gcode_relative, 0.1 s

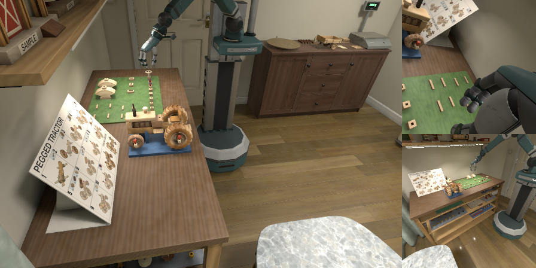R 406 -569 1073, 2 -3 -100, 50 -86 4, 28, tips 15 25 125, 24 68 125, 7 68 125. Base. Camera 1694 -586 1560, -78 19 -59, 21 98 4

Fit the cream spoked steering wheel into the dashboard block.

G91 G1 X0.0 Y0.0 Z0.0 A0.0 B0.0 C0.0 S28.5
M100 (base) -28.5 -0.1 0.3
